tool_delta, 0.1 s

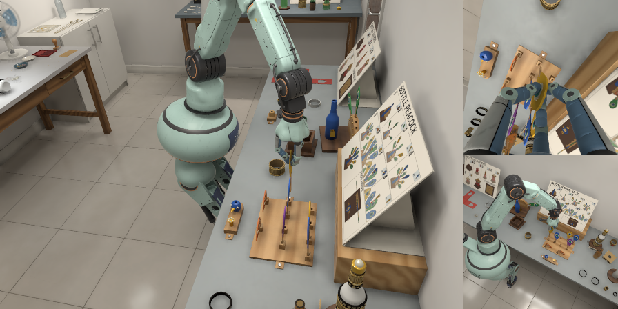R 130 680 879, 0 100 0, 97 0 -24, 0, tips 0 -8 146, 5 5 146, -6 5 146. Base. Camera 1650, -4 59 81, 100 8 0

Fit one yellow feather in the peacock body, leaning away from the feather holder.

R523509476500495499522t500522486i477484481m523485481
